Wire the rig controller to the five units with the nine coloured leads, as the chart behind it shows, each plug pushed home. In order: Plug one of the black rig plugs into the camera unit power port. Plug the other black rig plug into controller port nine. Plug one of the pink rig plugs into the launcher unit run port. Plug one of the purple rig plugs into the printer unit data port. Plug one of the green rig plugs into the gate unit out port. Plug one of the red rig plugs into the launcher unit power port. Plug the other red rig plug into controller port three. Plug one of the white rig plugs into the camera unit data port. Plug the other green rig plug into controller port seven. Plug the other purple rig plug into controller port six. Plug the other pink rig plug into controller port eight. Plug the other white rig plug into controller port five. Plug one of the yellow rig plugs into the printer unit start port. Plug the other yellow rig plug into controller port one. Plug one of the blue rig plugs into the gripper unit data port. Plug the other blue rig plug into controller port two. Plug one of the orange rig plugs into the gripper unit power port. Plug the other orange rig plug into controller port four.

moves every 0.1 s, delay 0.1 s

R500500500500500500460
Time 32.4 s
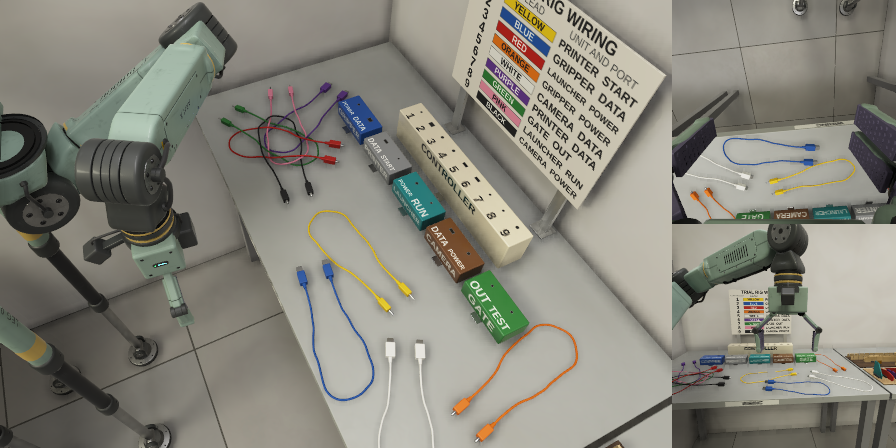C555 R447665339500600500467500594120e448627426

R498500495498497502460
R494501488494492505460
R489500476489485510460
R483498465483478515460
R482492459481474519460
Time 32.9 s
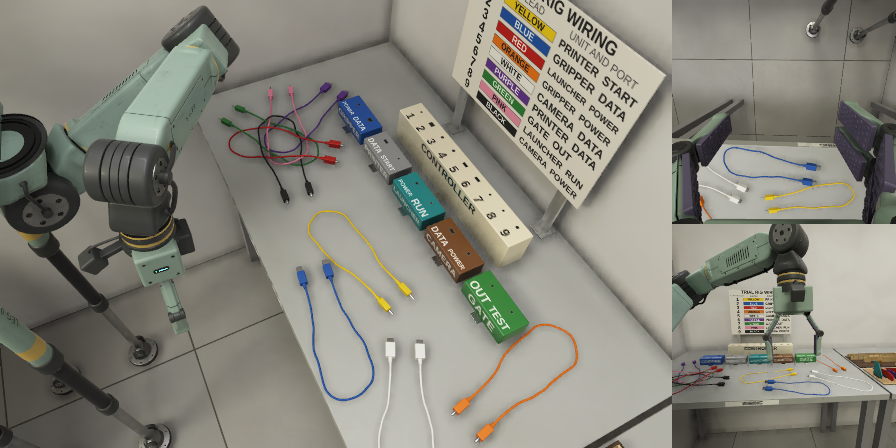C555 R443665332491599488452506588094e449628426

R483486458481473523500
R485480457481472526500
R488475460482473527500
R493471464484474528500
R497466466485475530500
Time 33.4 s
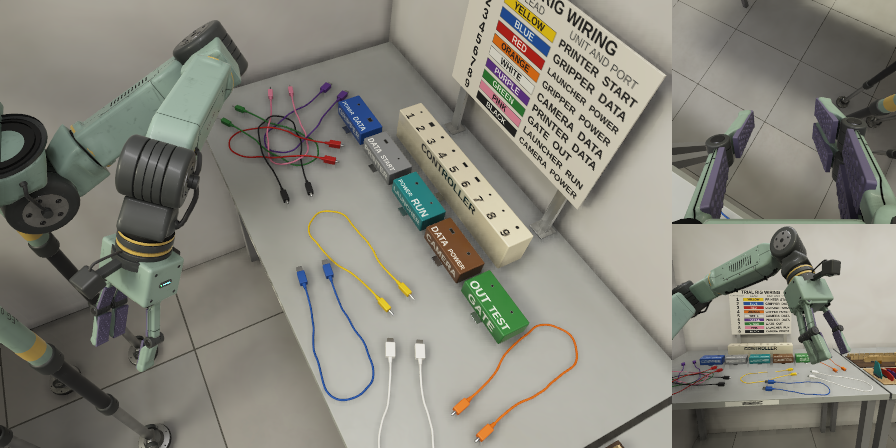C555 R436656311468580450416500554058e451635428

R503463469485476531500
R508460473485477531500
R514456476485477533500e498512509
R519454480486478533500
R526453485485479533500
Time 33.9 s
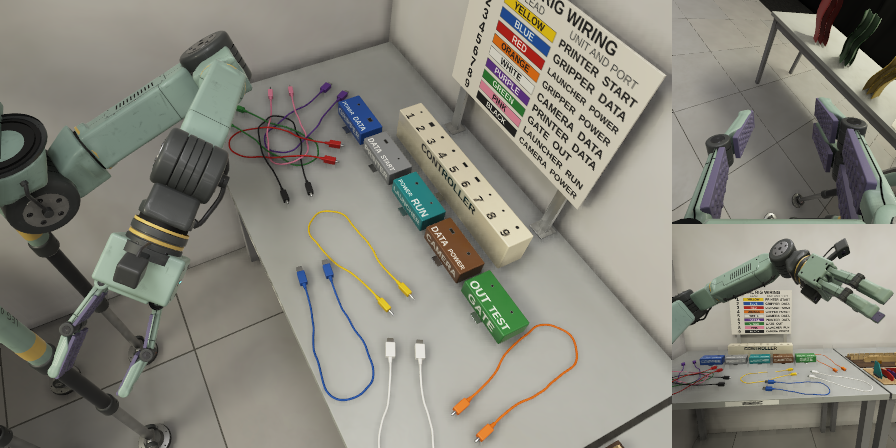C555 R439637297461543419411459521058e452641430

R532453490484481534500
R540452495483481535500
R545454501484482534500
R550456507483482532500
R555458513482483532500
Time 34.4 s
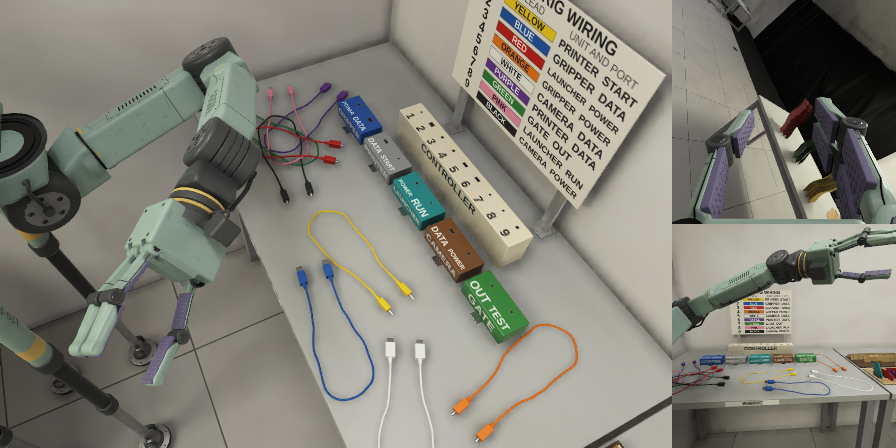C555 R458613294479500402443418512058e451647434

R559462520482483531500
R562466526482483529500
R561472531482484526500
R560477535482485524500
R559482540482485523500
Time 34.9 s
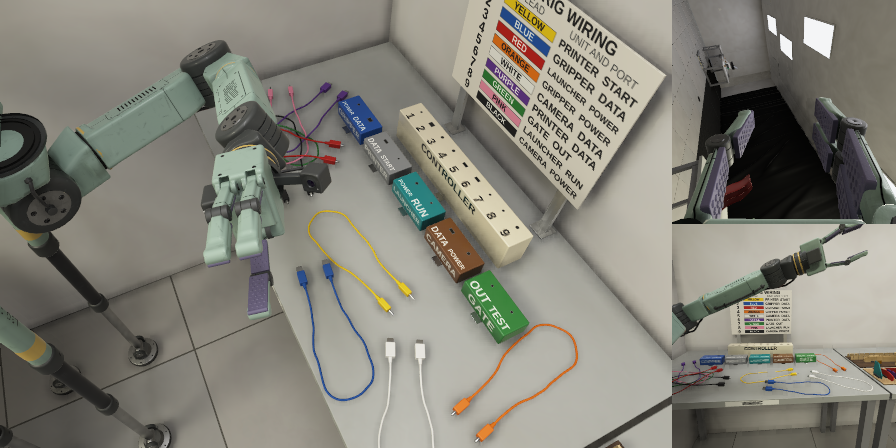C555 R488596306515468407484406530058e448652439

R557485544482485522500
R555489547483486521500
R553493549483486521500
R552498554482486522500
R547502554481488522500
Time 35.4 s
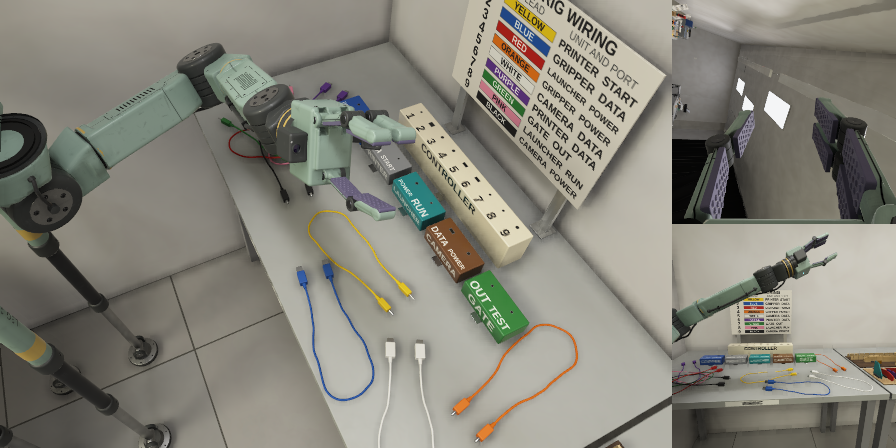C555 R516590329552455427508418557058e444656444

R546507557480488522500
R543511558480489522500
R540516559480489523500e489502510
R536519559480489523500
R531523558479489523500
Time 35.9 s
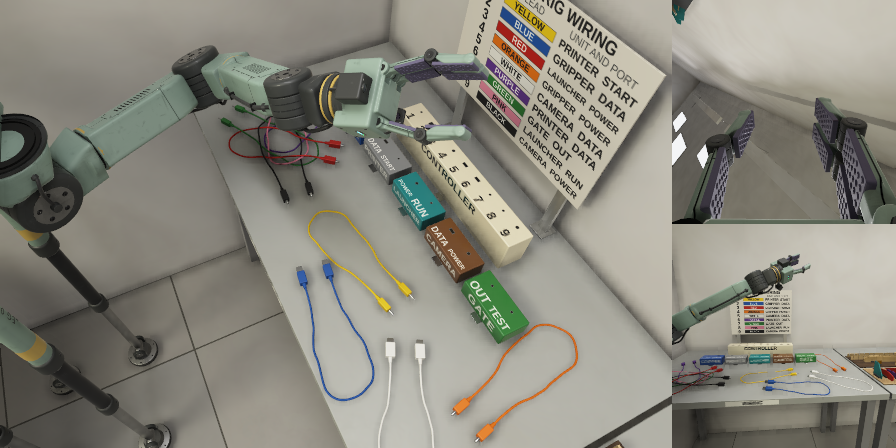C555 R539595359581461456521449584058e439661448

R529528561478489523500
R525534561478489523500
R520537559478489523500e489503510
R515541557479488524500e488500510
R510544557481487524500e487498510
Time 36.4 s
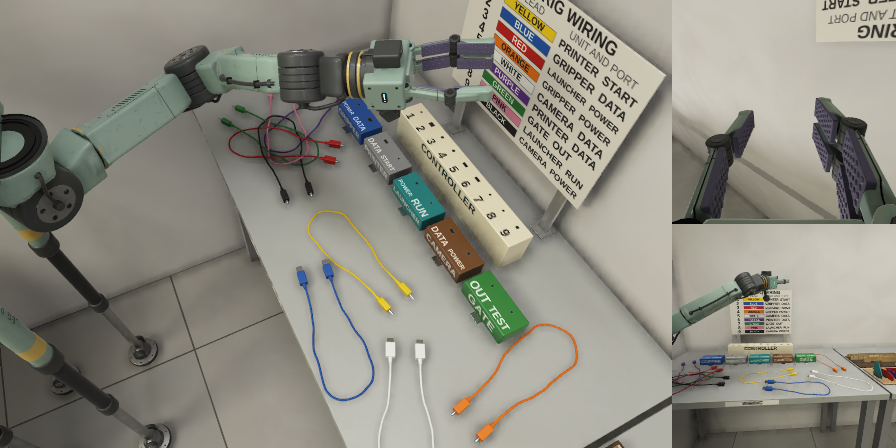C555 R551612390598486484515494599058e434664453

R503547553483487524500e487499510
R497549552485487524500e486497510
R491549552495488525500
R486548553509490525500
R479546550520494526500e476472512
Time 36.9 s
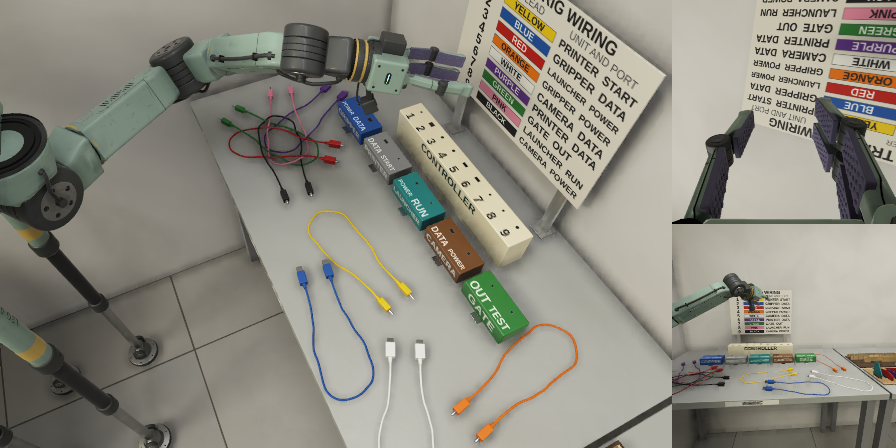C555 R550636417596526505490516598058e426663458

R473548547525499529500e474469511
R466548540524506532500e475472509
R461548534522511534500e477477507
R457547526518516533500e479483506
R454545519515521532500
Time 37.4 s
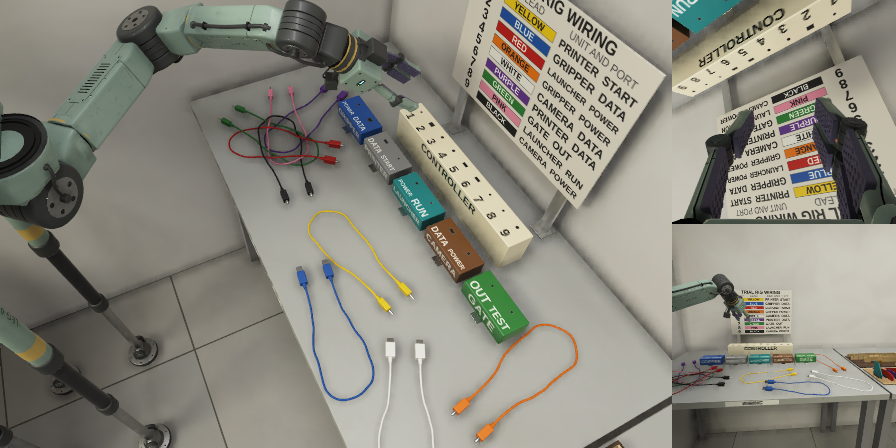C555 R534661438573566518502472596058e413651463

R455540510511526529500
R456538503508530527500
R459535496505533523500
R462533493504536520500e492511504
R464531492503538517500e491511504
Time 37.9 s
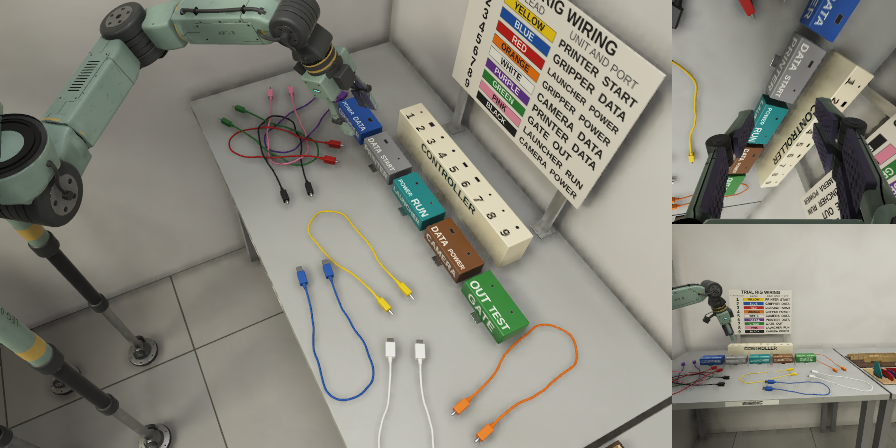C555 R511681441541591503560470574058e405651466

R467529491502538514500
R465535490498533514500
R464542490494521515500
R468541490493511514500e494521504
R477534491494504510500e494515502
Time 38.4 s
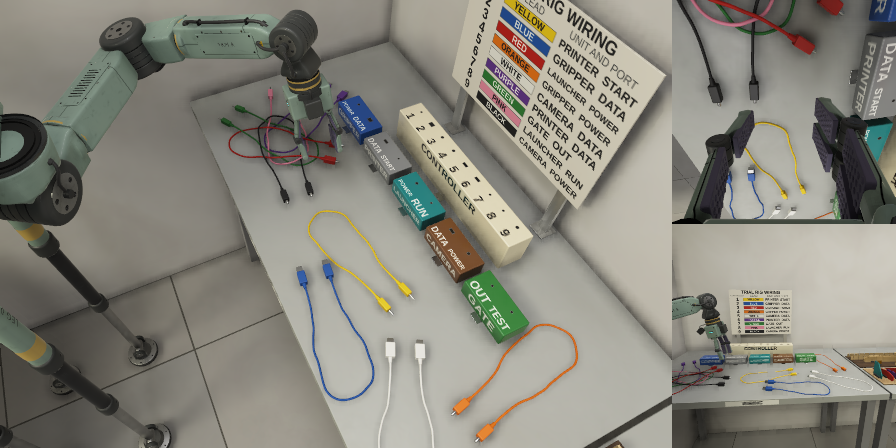C555 R493699437514598485594492532058e400660468

R487521494497501506500
R496509498
hold
hold
R500500500499500500476
R499505500
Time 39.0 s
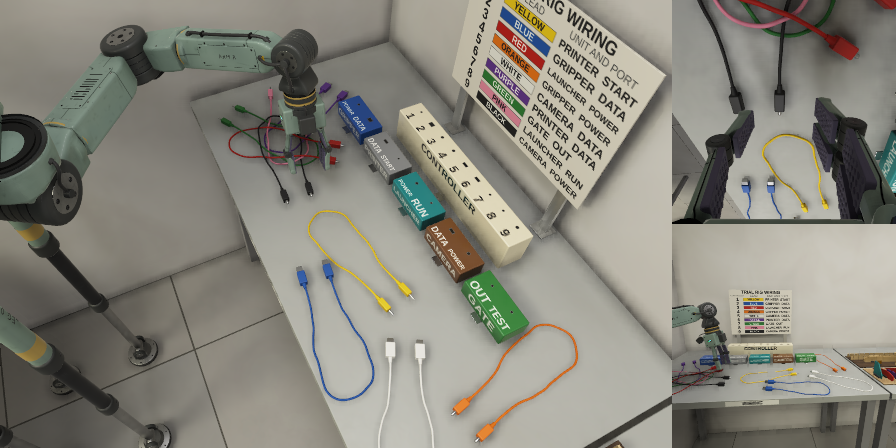C555 R488706435506598481595500531058e399664469

R499511500
R498519500500501500500
R497524501
R497525501501501500500
R498521501
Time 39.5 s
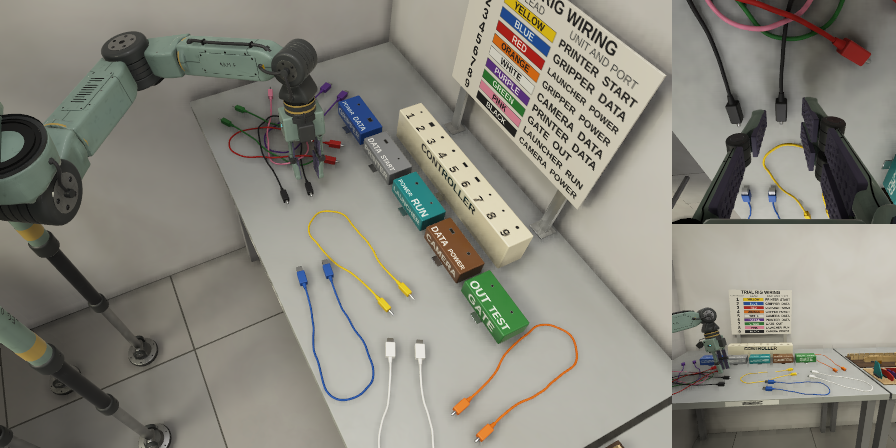C555 R487713435506598480595500530034e397669469

R499514500
R499509500e499501500
R500504500
hold
hold
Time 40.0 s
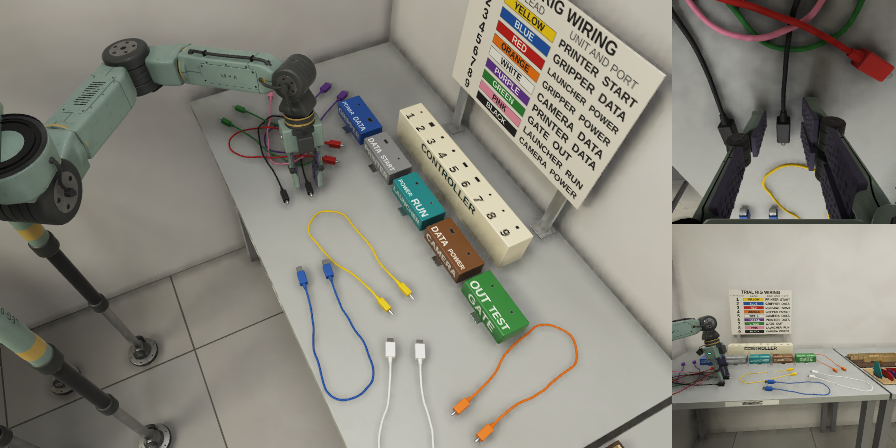C555 R487720435506598480596500529034e396672469

R500500500500500500466
hold
hold
hold
hold
hold
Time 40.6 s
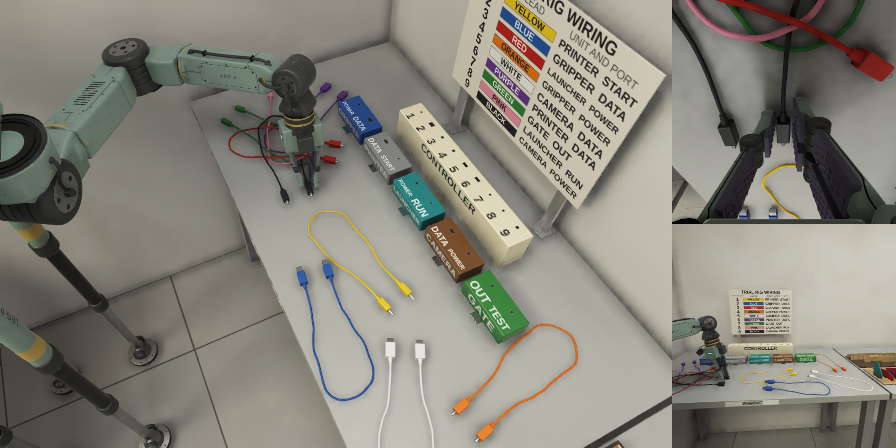C555 R487720435506598480596500529014e396672469

hold
hold
hold
hold
hold
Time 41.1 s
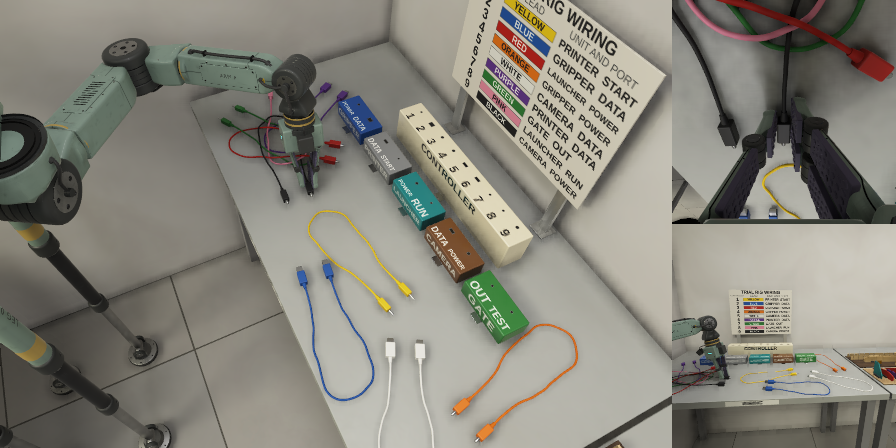C555 R487720435506598480596500529013e396672469

hold
R500488500
R500476500
R500468500
R500471500
R500481500
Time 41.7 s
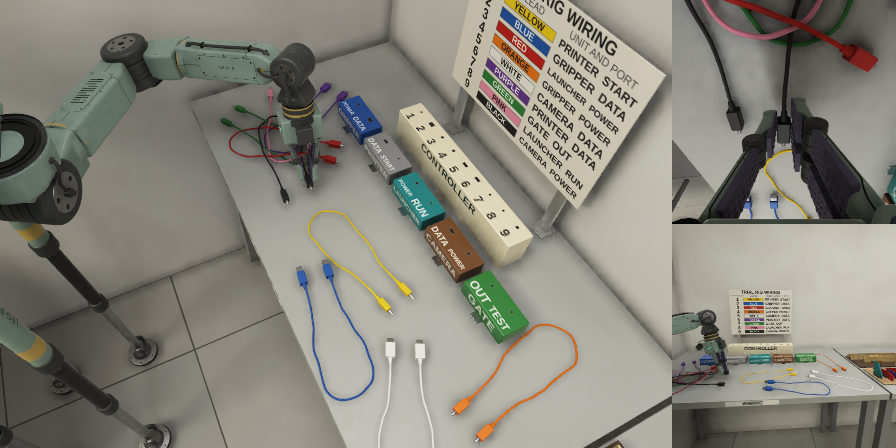C555 R487712435506598481596500529013e397668469

Re501493500
hold
hold
hold
R510493492503505501500
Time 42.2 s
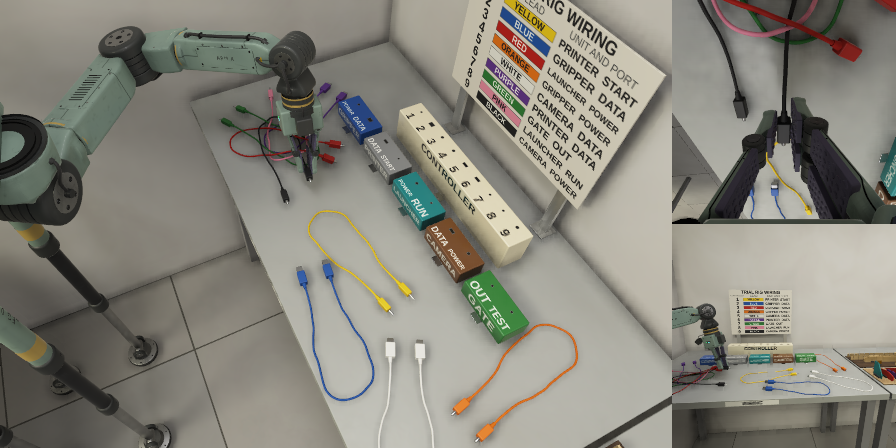C555 R487708435506598481596500529013e397665469

R522485482508511502500
R535477471514517502500
R542473465517521502500e564461472
R545472462520523501500e565458463
R547472459522524499500e562461456
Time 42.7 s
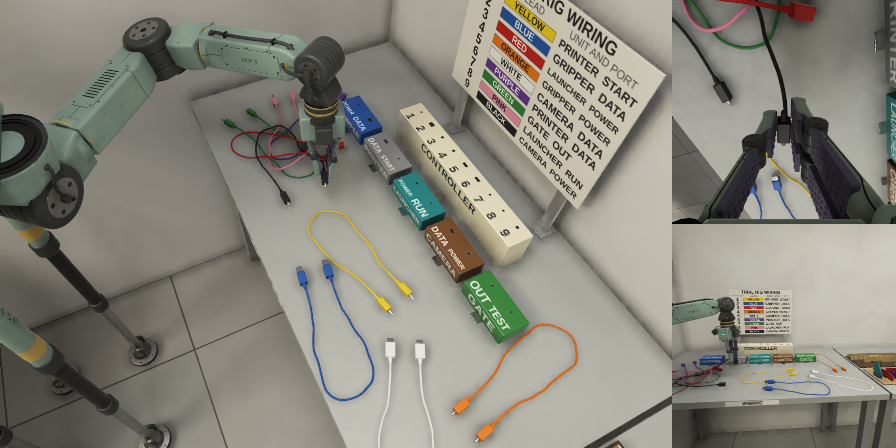C555 R499700425500600496600500508013e417655462

R548475457524525496500e554466453
R547479458524526493500
R545483459525527491500
R543488460526527489500
R540494463525526486500e522484464
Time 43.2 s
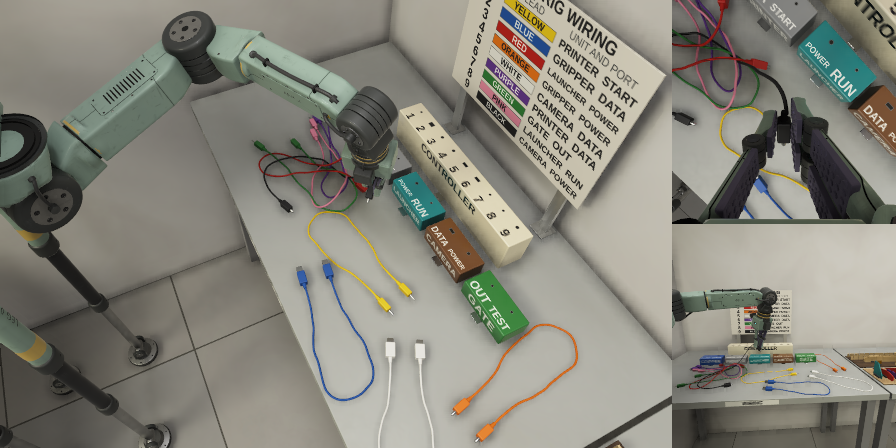C555 R523688404513593534593500464013e444639439

R539498464524526483500
R537500466522526481500
R536502467521526479500
R536506468519526477500e510514492
R535511470518525476500e510522496
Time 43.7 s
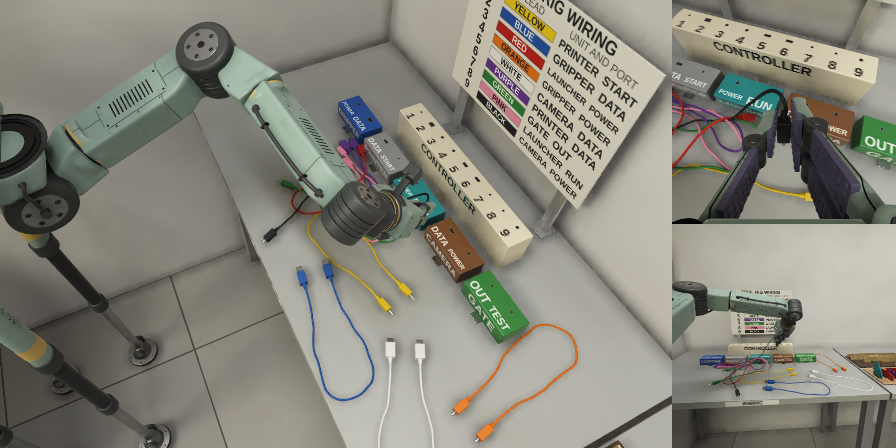C555 R543686386556563553569500427013e453634424

R531526480514519478500
R527539490511513480500
R528539503507507486500
R530530511504504492500
R527515514
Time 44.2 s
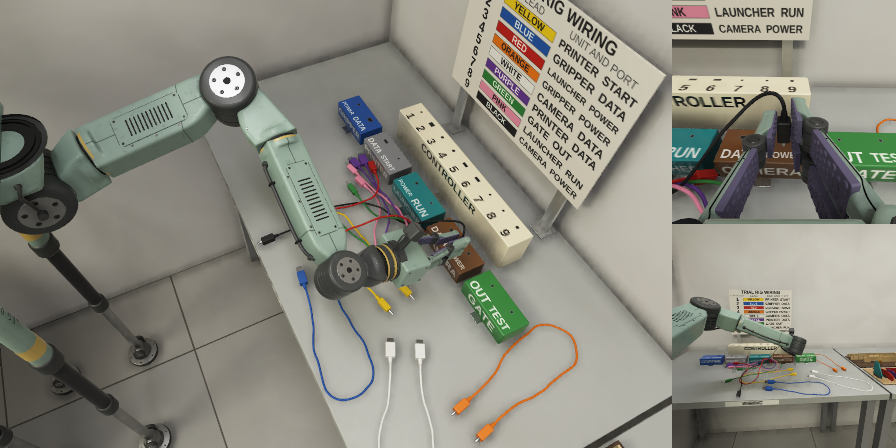C555 R559699378586526544546500411013e460648420

R520507512500501499500
R511503508
R504502504
hold
hold
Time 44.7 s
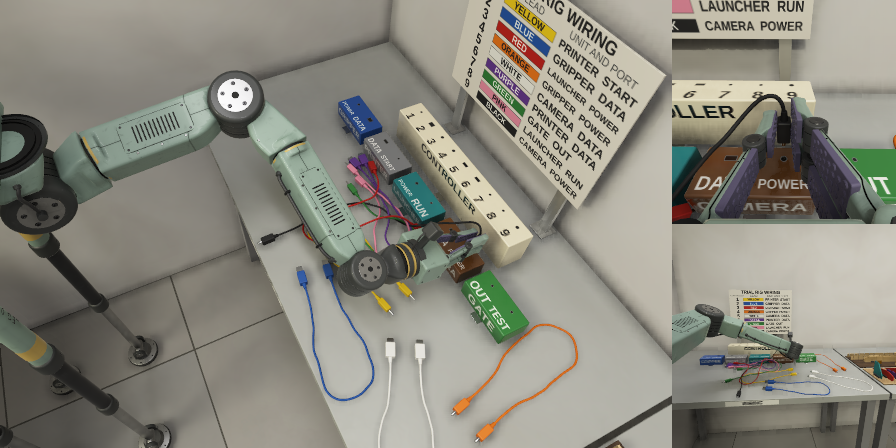C555 R568703382587523543544500410013e461653419

R499501500
R495500497e500496499
R491500495e500495499
R492500495
hold
hold
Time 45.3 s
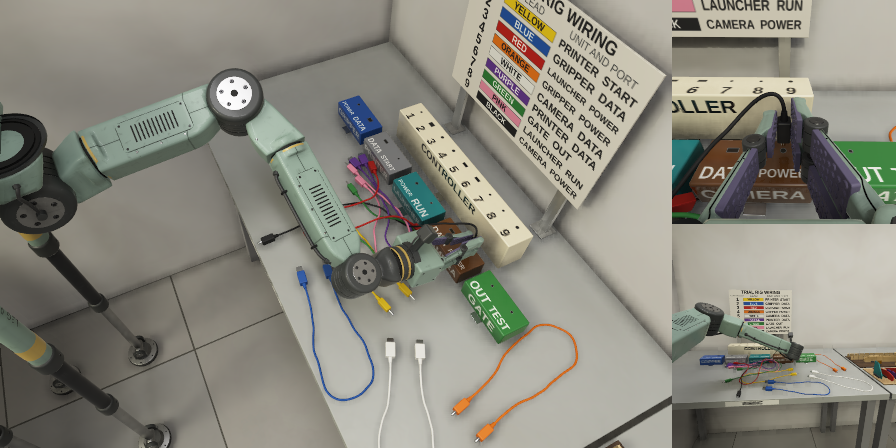C555 R565703381587523543544500410013e461651419

hold
hold
R500503500
R500506500501500499500
R500509500
R500509500
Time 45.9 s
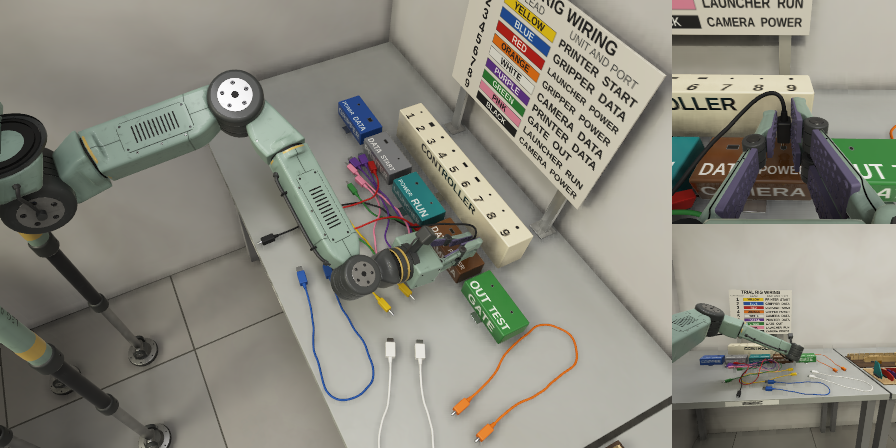C555 R565704381587523543544500410013e461652419

R500509500
R500509500
R500512500
R500513500
R500512500
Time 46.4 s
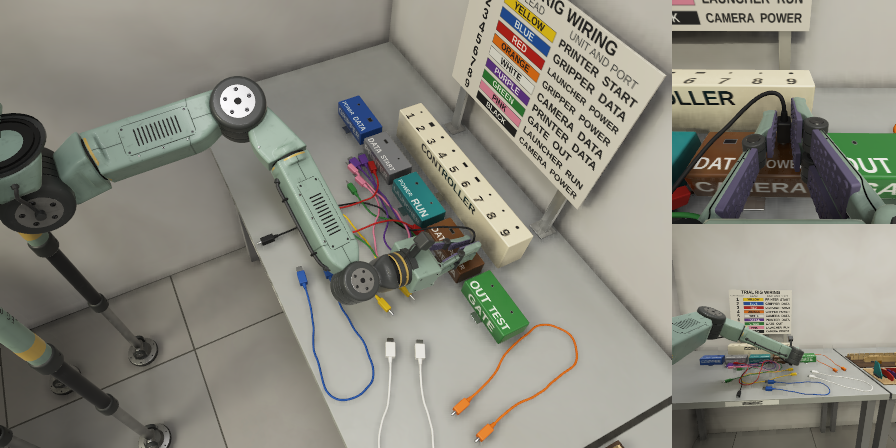C555 R565707381588520544545500410013e461655418

hold
R500502500
R500496500
R500495500
hold
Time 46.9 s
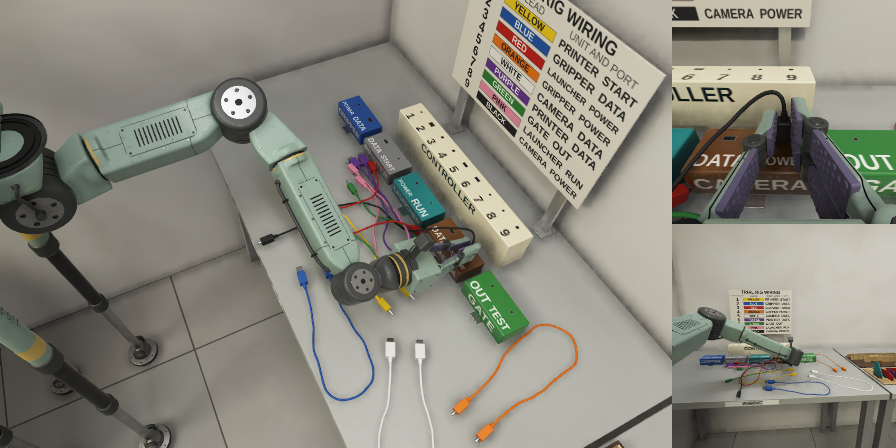C555 R565708381587522543544500410013e461655418

hold
R499496500500500499513
R499497500
hold
R499502499
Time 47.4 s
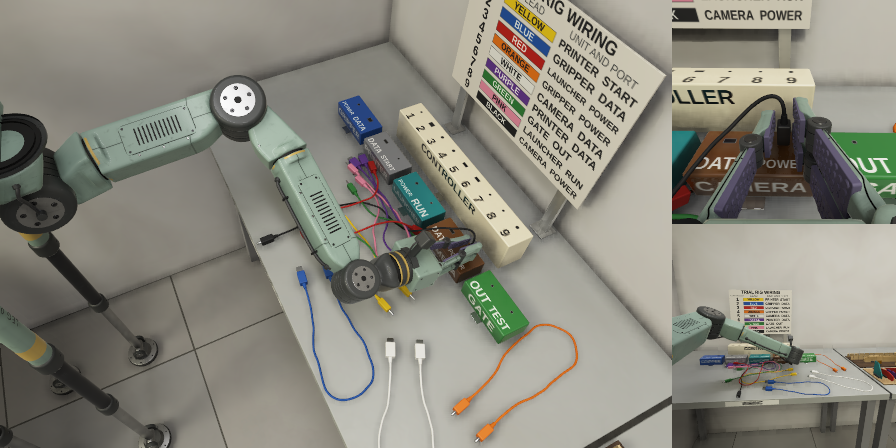C555 R565707381587522543544500410020e461655419

R493500497
R486496493499500502500
R481484491495500511500e493478508
R479472490490500521500e488464511
R480461492486499528500e485460512
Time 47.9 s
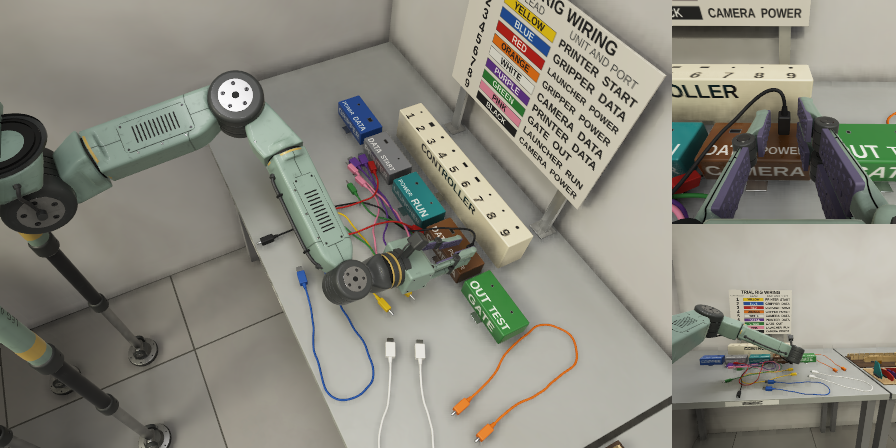C555 R560705378586528543544500410026e460651420

R483458494485499531532
R486454497484500532500
R485453500484500532500
R480453505483500533500
R472460507484500532500
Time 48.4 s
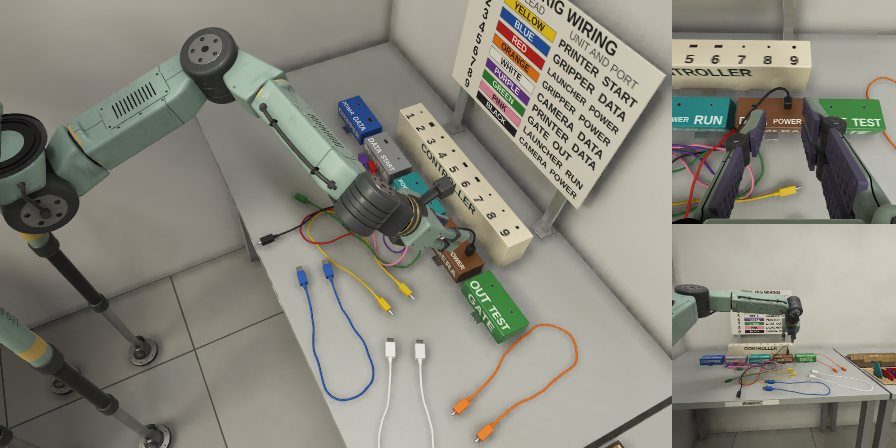C555 R552683376558576530545501411040e454635424

R459478511486500527500e493493507
R448497513489500521500e485499523
R443511516492500516500e480505533
R442516515494500514500e477509536
R443518514495499513500e476510534
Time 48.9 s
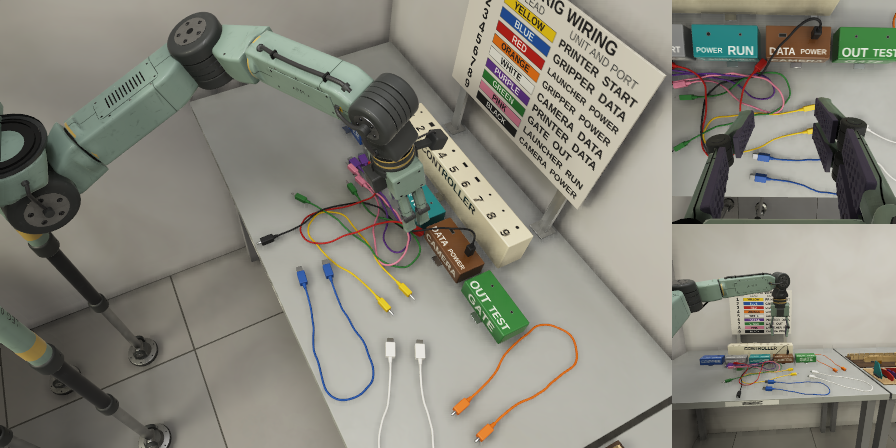C555 R530674382521597510544499410058e448633431

R443518514495499512500e474511534
R443520515494499512500e473515533
R442520515494500512500e471515532
R443519514494500512500e470516529
R443519514495500512500e469516527
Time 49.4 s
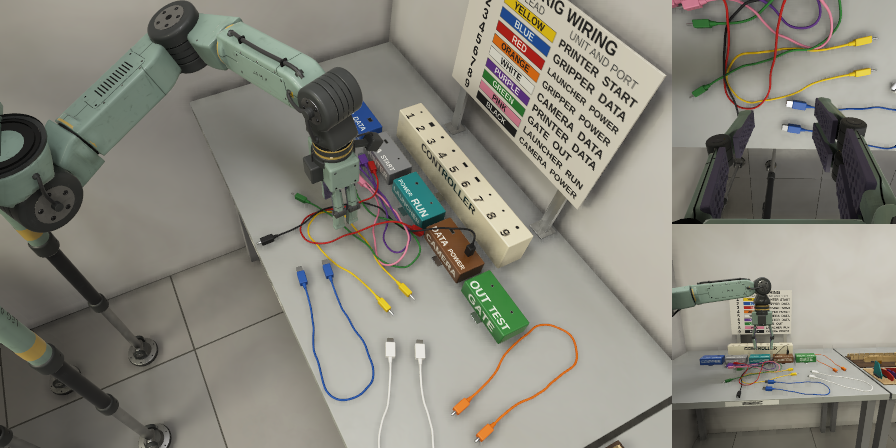C555 R501684389502600500545500411058e434639449

R444523514495499511500e468520526
R448527513495499511500e468521524
R459535510496500509500e474524519
R470542507497500507500e481526514
R485538504e490522508
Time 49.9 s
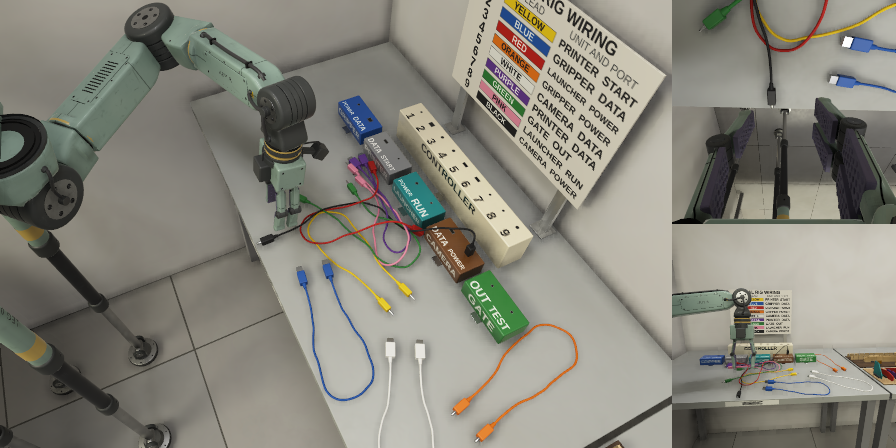C555 R474697395485599492545500411058e418649461

R493529502499500502500e495515504
R498516500e500510501
Re501505500
R500500500
hold
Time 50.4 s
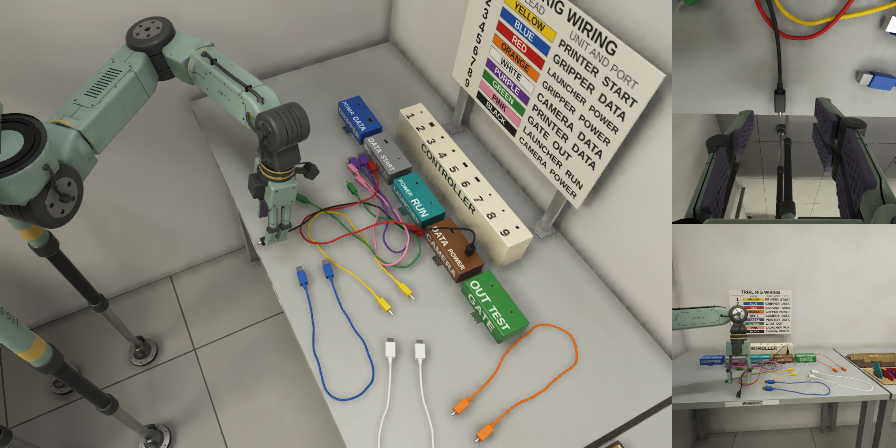C555 R470709396481598490545500411058e415656463

R500501501500500500476
R501508503502500497500
R503516505503500495500
R502522504502500496500
R501524502e498509501
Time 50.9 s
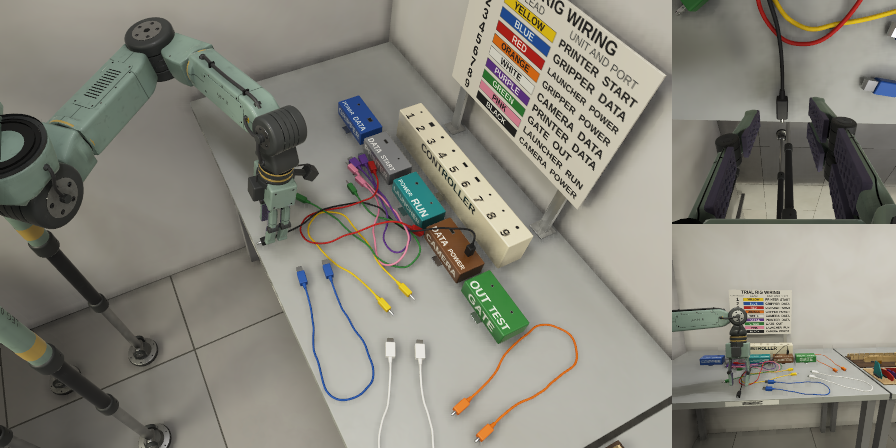C555 R470712397485599493545500411043e414657464

R500519501
R500512500
R500505500
R500502500
hold
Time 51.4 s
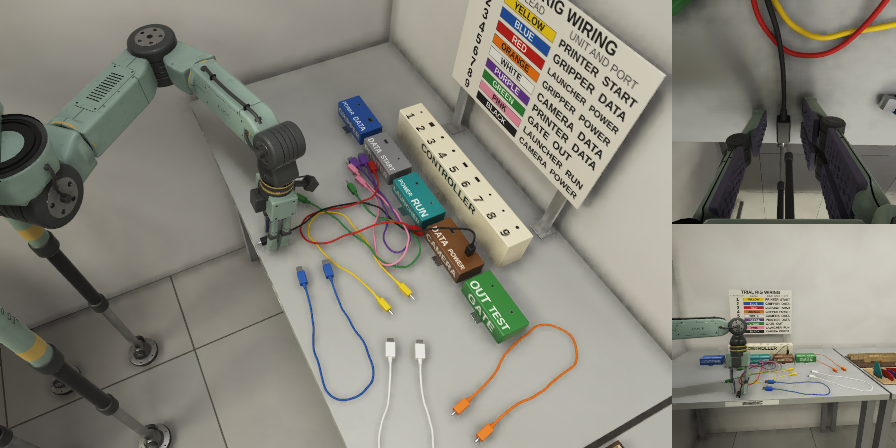C555 R471720398486599493545500411034e414661464

R500500500500500499466
hold
hold
hold
hold
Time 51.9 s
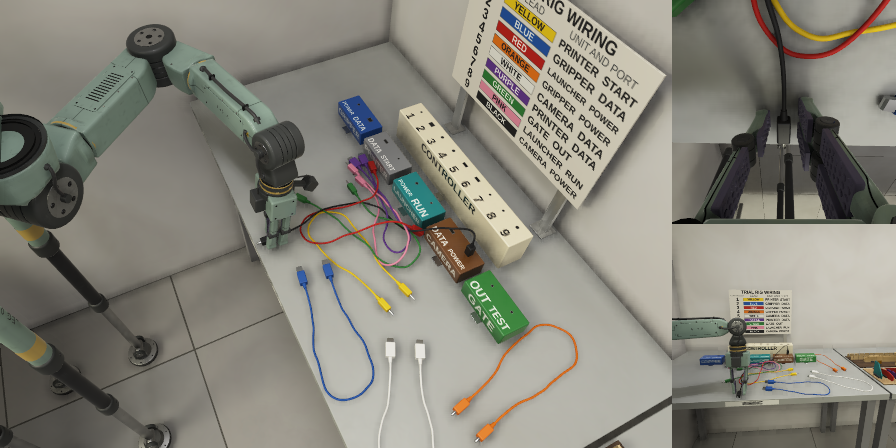C555 R471720398487599493545500411023e413661464

hold
hold
hold
R500498500
R500488500
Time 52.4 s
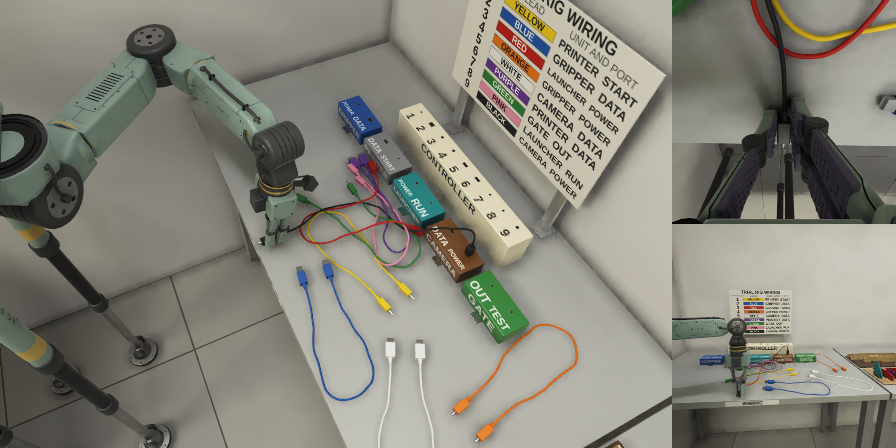C555 R471720398487599493545500411013e413661464

R500477500
R500470500
R500472500e502482497
R500481500e501486498
Re501495499
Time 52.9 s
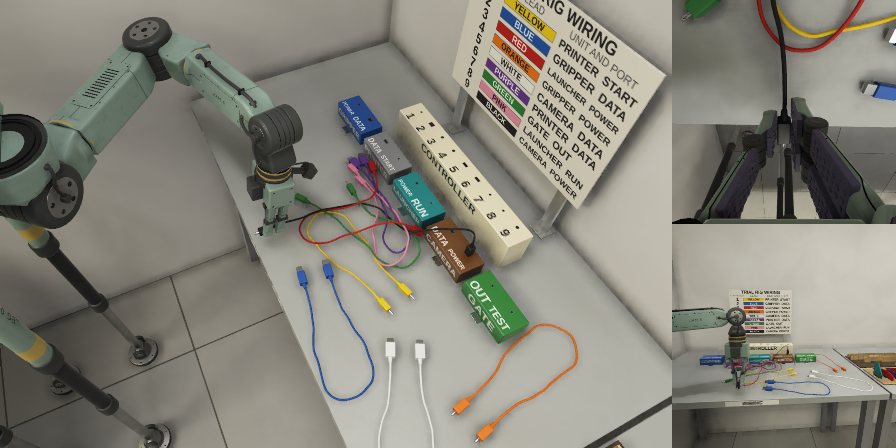C555 R471710398487599493545500411013e413656464

hold
hold
hold
hold
R512491498502500498500
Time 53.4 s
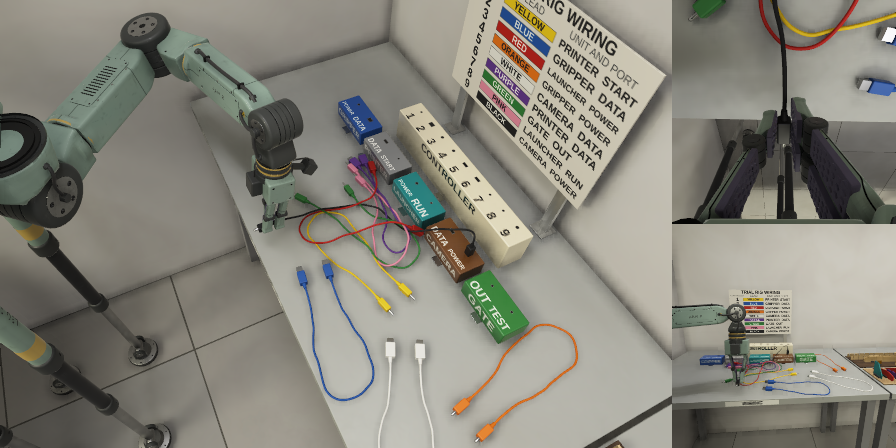C555 R471708398487599493545500411013e413655464

R525481497503500495500
R539470494504500492500e523479486
R546465494505500490500e526476482
R551460492506501488500e527473479
R552460492506501488500e526473477
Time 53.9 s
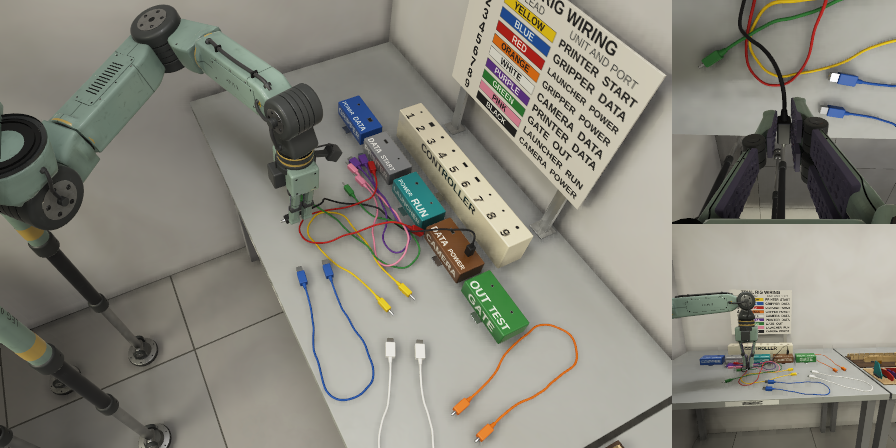C555 R487695396498600499545500411013e422647459

R553460492506500487500e525474475
R553462492506500487500e523477475
R556465492507500484500e522479474
R557473491509500481500e520482475
R559482491511500477500e518487477
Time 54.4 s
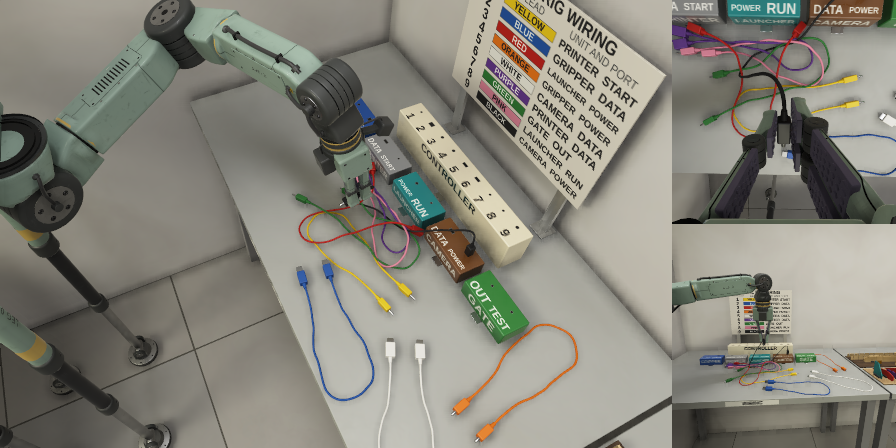C555 R515676392521597511545500411013e435635446

R561491490513501473500e520500480
R563498490515501470500e522511482
R563503489515501469500
R563504489515501469500
R562506489515501469500
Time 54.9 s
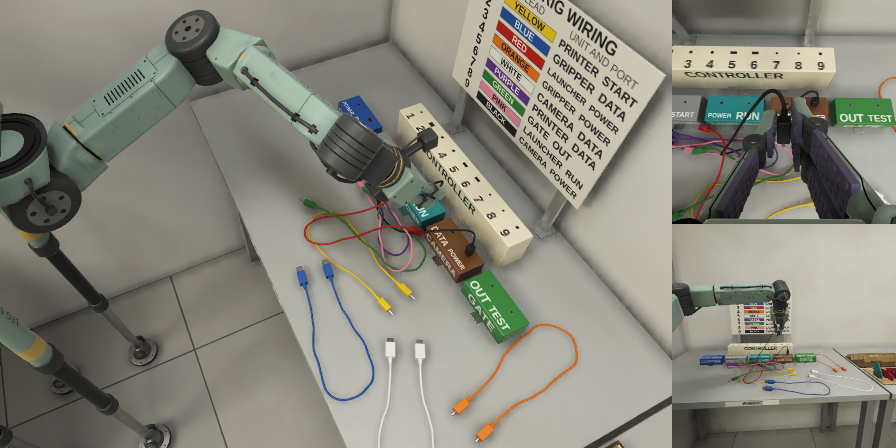C555 R546673387561573531545501411013e446635434

R562511491515501468500
R559517492514501469500
R547531496512501473500e522535476
R533541500510502479500e517538482
R528540507507502486500e513533485
